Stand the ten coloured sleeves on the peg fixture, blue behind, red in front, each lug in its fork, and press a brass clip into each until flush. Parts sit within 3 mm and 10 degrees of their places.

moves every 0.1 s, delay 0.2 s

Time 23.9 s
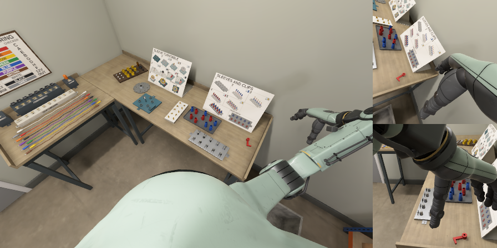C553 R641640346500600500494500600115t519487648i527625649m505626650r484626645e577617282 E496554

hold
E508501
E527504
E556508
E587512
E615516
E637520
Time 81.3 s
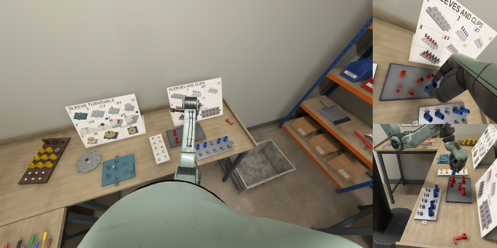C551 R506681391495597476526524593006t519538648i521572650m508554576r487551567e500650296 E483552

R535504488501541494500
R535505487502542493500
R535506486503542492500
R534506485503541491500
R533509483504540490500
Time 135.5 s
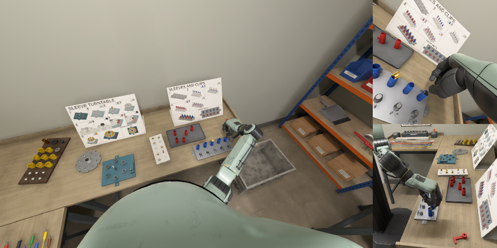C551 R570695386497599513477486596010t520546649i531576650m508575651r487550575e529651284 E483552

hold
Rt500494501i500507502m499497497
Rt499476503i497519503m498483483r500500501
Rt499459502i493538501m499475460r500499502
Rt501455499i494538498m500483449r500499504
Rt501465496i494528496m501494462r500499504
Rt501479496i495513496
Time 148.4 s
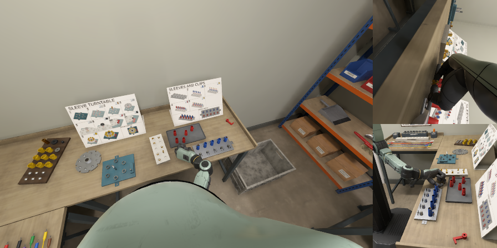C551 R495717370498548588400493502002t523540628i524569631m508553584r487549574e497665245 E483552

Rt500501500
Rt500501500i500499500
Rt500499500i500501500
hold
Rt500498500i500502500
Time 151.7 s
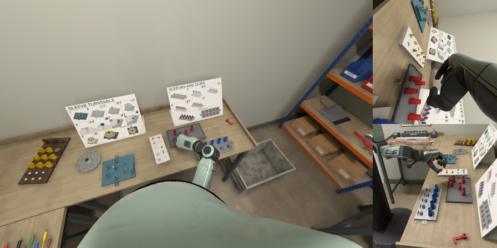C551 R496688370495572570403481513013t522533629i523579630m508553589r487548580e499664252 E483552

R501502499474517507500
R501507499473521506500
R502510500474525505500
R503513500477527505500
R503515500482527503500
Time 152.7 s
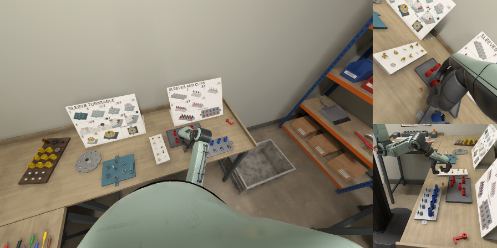C551 R498697367500600501443499582013t522533629i523579630m508553589r487548580e501663264 E483552

hold
Ri500500501
Rt500497504i499505507m499500506
Rt500483517i501521518m499505527
Rt500467520i504536518m498531551
Rt499463514i507537510m500560552
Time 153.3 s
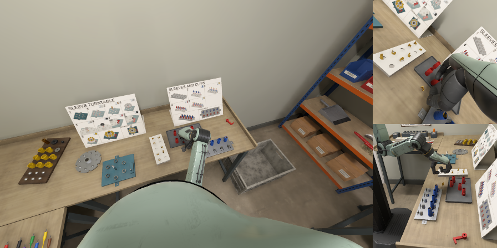C551 R498697367500600500446500584014t522533629i523580633m508552591r487548580e500663263 E483552

Rt499472503i506521501m500564531
Rt498486498i504507499m503536508
Rt498493498i502504499m502520499
hold
hold
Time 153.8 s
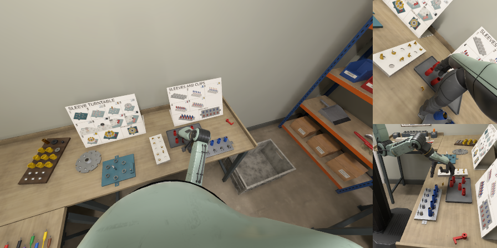C551 R498697367500600500446500584110t521490648i530622650m507617650r487548580e500663263 E483552

Rm500502500
hold
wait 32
R500498500t500508501i500494501m500496500
R500496500t500511501i500491501m500493500
R500495500t500513501i500489501m500490501
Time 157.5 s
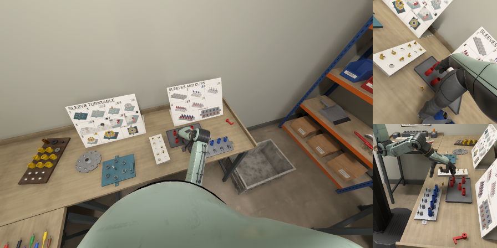C551 R498697367500600500446500584115t520487647i531625649m508626649r487548580e500663263 E483552

R500495500t500511500i500490500m500490500
R500495500t500511500i500490500m500489500
R500495500t500511500i500489500m500489500
R500495500t500511500i500489500m500489500
R500495500t500511500i500489500m500489500
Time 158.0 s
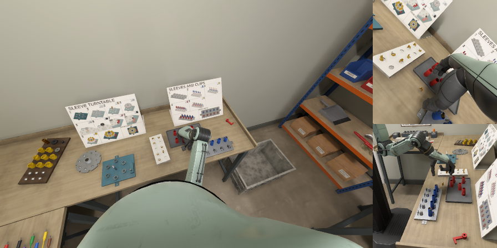C551 R498695367500600500446500584084t520506649i530608650m508611650r487548580e501663264 E483552

R500497500500501500500t500511500i500489500m500489500
R500499500500502500500t500510500i500489500m500489500
R500500500500502500500t500509500i500489500m500489500
R500499501501502500500t500508500i500489500m500489500
R500499501501502500500t500509500i500489500m500489500
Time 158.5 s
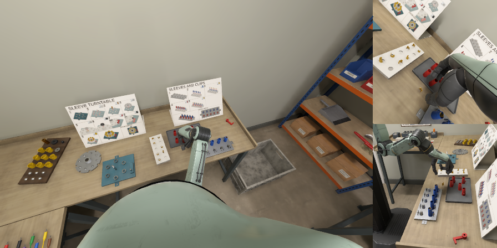C551 R498693367500600500448500585050t520523649i530590650m508593650r487548580e501663264 E483552

R500500500500502500500t500509500i500489500m500489500
R500500500500502500500t500510500i500494500m500489500
R500501500501502500500t500503500i500496500m500495500
R499505500500502500500t500503500m500496500
R499509500t500501499i500497499
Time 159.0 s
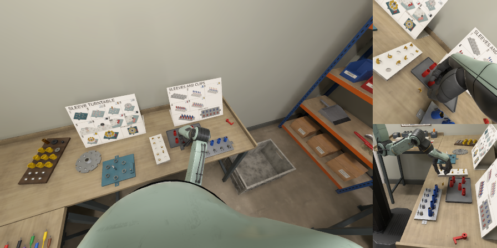C551 R498693367500600501452499588020t520536649i530575650m508575650r487548580e500663262 E483552

R500510500500501500500t500503499m500498499r500501498
R500511499500501500500t500502500i501500500m500499500r500500501
R500511499500501500500t500502500i500499500m500499500r500500499
R500511499500501500500m500499500r500500498
R500511500500501500500t499500500i500501500m500501500r500500501
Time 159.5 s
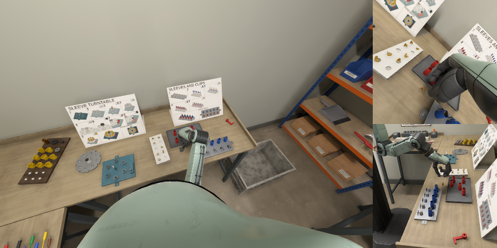C551 R498698367500600501453499588015t520538648i531573650m508573650r487548579e500663261 E483552

R500510500500501500500i500501500m500501500
R500508499r500500502
R500506499
R500505500
R501505500
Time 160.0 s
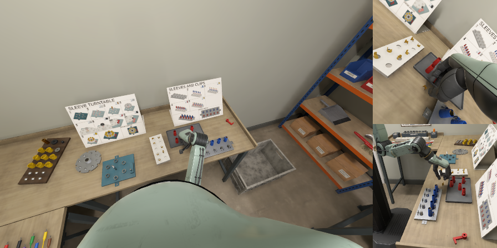C551 R498703367500600500455499589015t519539648i531573650m508574650r487548580e499664259 E483552

R501505500
R500505500499501500500
R500504500
R500504500
R500503500
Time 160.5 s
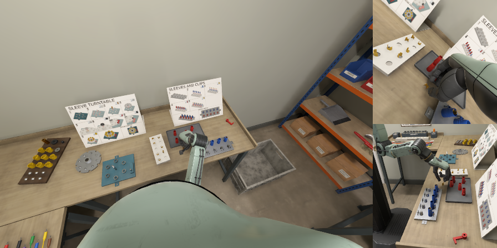C551 R498706367500600500455500590015t519539648i531573650m508574650r487548580e499664259 E483552

hold
hold
R495506501
R491512501
R493514501
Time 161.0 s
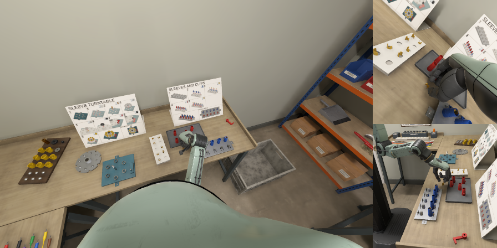C551 R498707367500600500456500590015t519539648i531573650m508574650r487548580e499664259 E483552

R497514501
R499508500501500500500
hold
R500500500
hold
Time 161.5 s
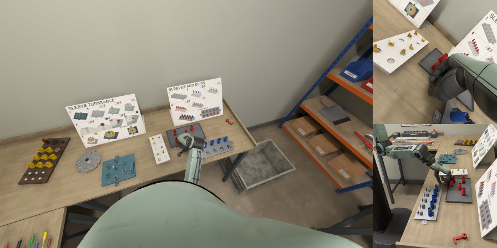C551 R495713367500600500455500590015t519539648i531573650m508573650r487548580e499664258 E483552

Rt500501500i500499500m500498500
Rt500504500i500496500m500495500
hold
Rt500504500i500495500m500495500
Rt500503500i500495500m500495500
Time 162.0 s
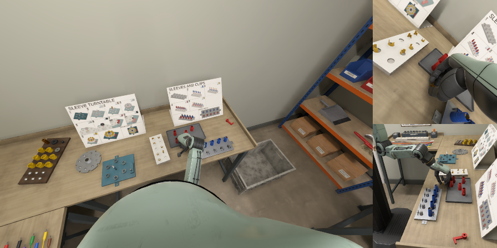C551 R495714367500600500455500590010t519541648i531571650m508570650r487548580e499664258 E483552

Rt500503500i500495500m500495500
Rt500503500i500495500m500495500
Rt500504500i500496500
Rt500502499i500499499m500499499r500500499
Rt500503499m500499498r500500497
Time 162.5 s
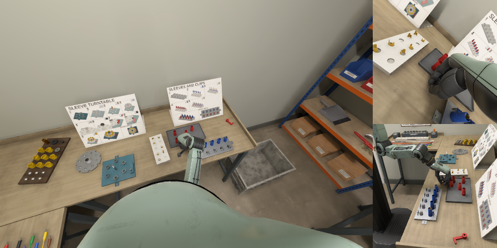C551 R495714367500600500455500590000t520545649i531564650m508564650r487548580e499664258 E483552

R500500500500499500500t500505499i500499500m500496499r500500496
R500499500500494500500t500504499
R500499500500489500500m499495499r500500497
R500500500500485500500
R500500500500485500500r500501498
